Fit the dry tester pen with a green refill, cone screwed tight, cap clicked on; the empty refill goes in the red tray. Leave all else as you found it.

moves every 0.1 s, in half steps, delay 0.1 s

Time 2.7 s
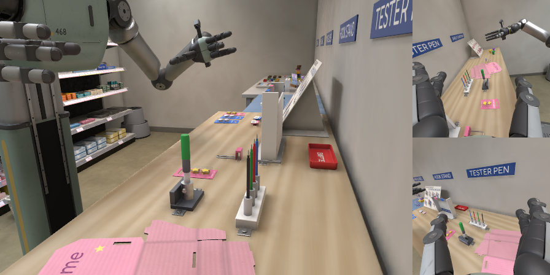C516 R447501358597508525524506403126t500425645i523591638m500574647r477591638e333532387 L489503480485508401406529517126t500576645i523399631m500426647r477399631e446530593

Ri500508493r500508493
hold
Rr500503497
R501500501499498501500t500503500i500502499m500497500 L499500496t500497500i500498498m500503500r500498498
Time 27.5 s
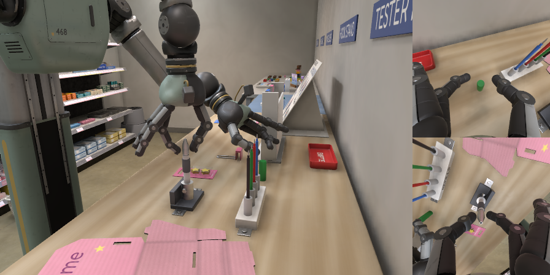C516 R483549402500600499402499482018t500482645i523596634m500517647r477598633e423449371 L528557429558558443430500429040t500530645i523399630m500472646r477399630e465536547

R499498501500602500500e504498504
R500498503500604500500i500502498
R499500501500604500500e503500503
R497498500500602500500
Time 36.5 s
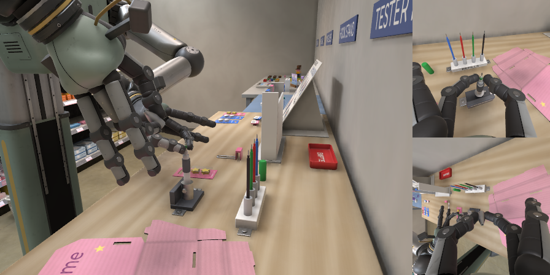C516 R478523350550576540486553417007t500488644i523585643m500512646r477587641e369453348 L482548404571546447440500420005t500512645i523397629m500489646r477397629e481510510

L499468501t500498500m500502500
L500446503t500498499i500501501m500506497r500501501
L500424503t500494497i500506505m500512494r500506505
L498412504t500491495m500516492
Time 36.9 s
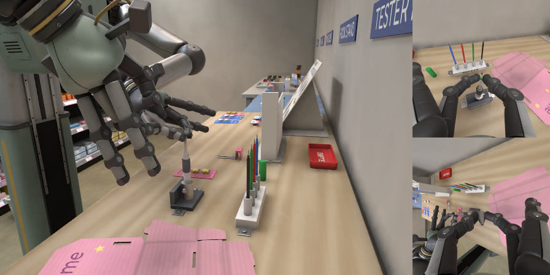C516 R478523350550576540486553417007t500488644i523585643m500512646r477587641e369453348 L482540404571546446440500420002t500511645i523398630m500491646r477398630e482508510

L498412504i500506505m500514493r500506505
L504420504t500490496i500506505m500515493r500506505
L511432509497498503500t500491496i500506505r500506505
L529442519493492513500i500507505r500507505
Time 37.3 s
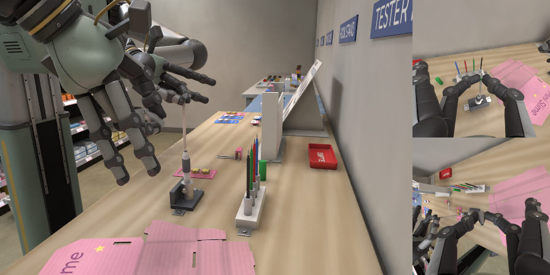C516 R478523350550576540486553417007t500488644i523585643m500512646r477587641e369453348 L482522404571546446440500420001t500510644i523405636m500492646r477405636e484504510

R498498504 L550448530488488519500
L568450540487486524500
L576448546485482528500i500504502r500504502
L581452550484480529500
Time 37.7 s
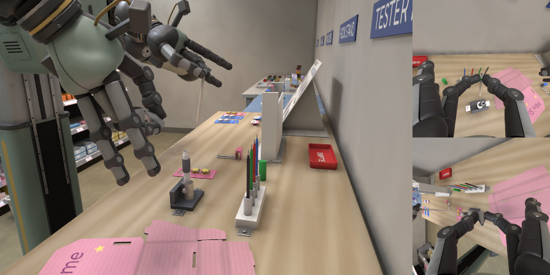C516 R478523351550576540486553417007t500488644i523585643m500512646r477587641e369454348 L494510410567553448448483416001t500510644i523411640m500492646r477411640e481513515

L585454552485478531500i500504502r500504502
L586462553485476531500i500505502r500505502
L586468556485474531500
L589476559485472531500i500505502r500505502
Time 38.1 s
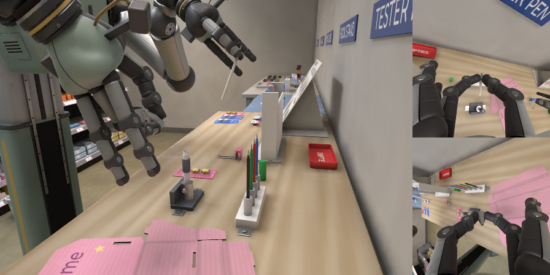C516 R478523350550576540486553417007t500488644i523585643m500512646r477587641e369454348 L513501421561563452469463412000t500510644i523417643m500492646r477417643e473522514

L587482561485472531500i500504502r500504502
L589490562486472529500
L586498562488470531500
L587508563489470529500
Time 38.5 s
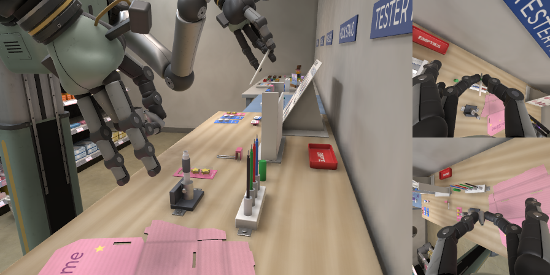C516 R478523351550576540486553417007t500488644i523585643m500512646r477587641e369454348 L533498434554572457498449414000t500510644i523422645m500492646r477422645e472521510

L583516562491470528500
L580524562491470528500
L579530563491470525500
L577536562492470524500
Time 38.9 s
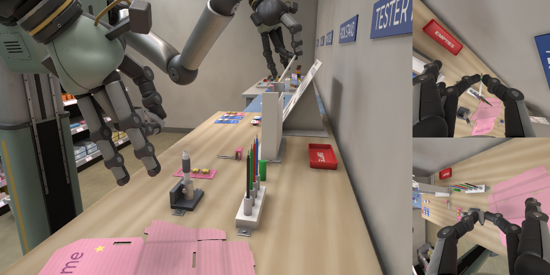C516 R478523350550576540486553417007t500488644i523585643m500512646r477587641e369454348 L552503447546580462529446421000t500510644i523422645m500492646r477422645e476516508

L575542562495470524500
L570546560497470523500
L569550559495470521500
L563552556495472518500
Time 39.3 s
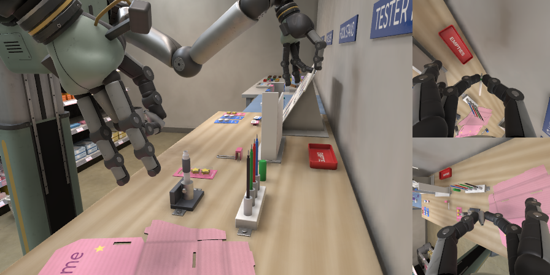C516 R478523350550576540486553417007t500488644i523585643m500512646r477587641e368454348 L569513460538587468556451433000t500510644i523422645m500492646r477422645e480509507

L552548547498476516500
L537534534500484511500
L521518522500490506500
L508508512499494501500
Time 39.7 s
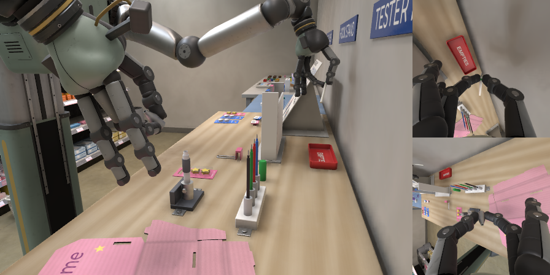C516 R478523351550576540486553417007t500488644i523585643m500512646r477587641e368454348 L580522469532590471570457443000t500510644i523422645m500492646r477422645e483502506

hold
hold
hold
L498498504
hold
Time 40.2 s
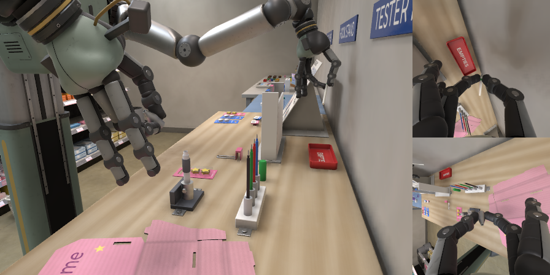C516 R478523350550576540486553417007t500488644i523585643m500512646r477587641e368454348 L581523469533590471571457445000t500510644i523422645m500492646r477422645e483501505

L498498507
hold
hold
hold
L497510503
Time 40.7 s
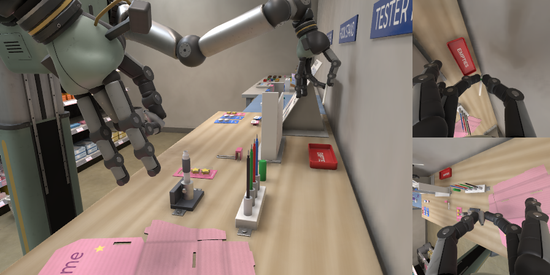C516 R478523350550576540486553417007t500488644i523585643m500512646r477587641e368454348 L581523470533590471571457445000t500510644i523422645m500492646r477422645e484501506

L497526503
L496552501
L497572500
L497586500
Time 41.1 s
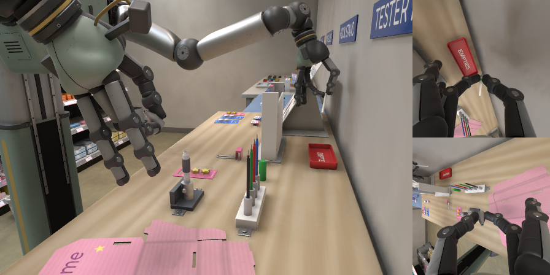C516 R478523350550576540486553417007t500488644i523585643m500512646r477587641e368454348 L581532470532590471572457445000t500510644i523422645m500492646r477422645e482503505

L497586500
L496588498e483522494
L497582500
L496570501
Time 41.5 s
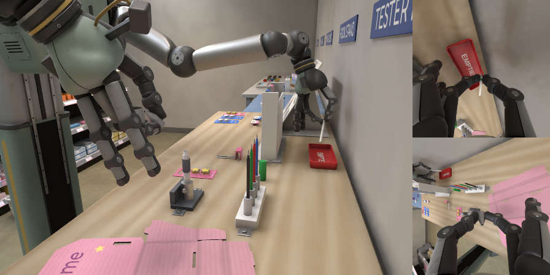C516 R478523350550576540486553417007t500488644i523585643m500512646r477587641e368454348 L581551469532590472572457445000t500510644i523422645m500492646r477422645e477509502

L497550500
L497536503
L497526503
L497520503
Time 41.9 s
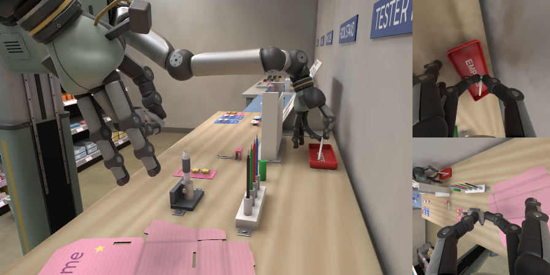C516 R478523350550576540486553417007t500488644i523585643m500512646r477587641e368454348 L581562469533590471572457445000t500510644i523422645m500492646r477422645e475511502

L498516504
L498508504
hold
hold
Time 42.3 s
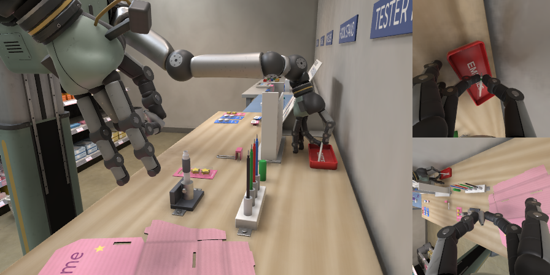C516 R478523350550576540486553417007t500488644i523585643m500512646r477587641e368454348 L581566469533590472572457445000t500510644i523422645m500492646r477422645e475512502

hold
hold
hold
L496498501
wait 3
Lt500495498m500508497
Lt500501500m500501500
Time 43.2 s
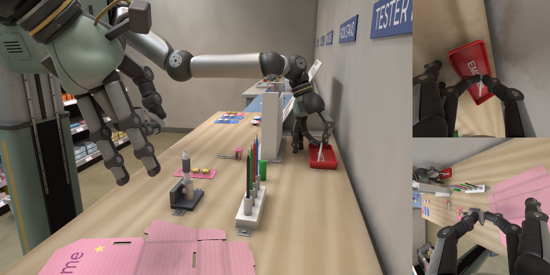C516 R478523350550576540486553417007t500488644i523585643m500512646r477587641e368454348 L581566468533590472572457445001t500510644i523422645m500492646r477422645e475512502

L500500503m500499500
Lt500501500
Lt500501500m500499500
hold
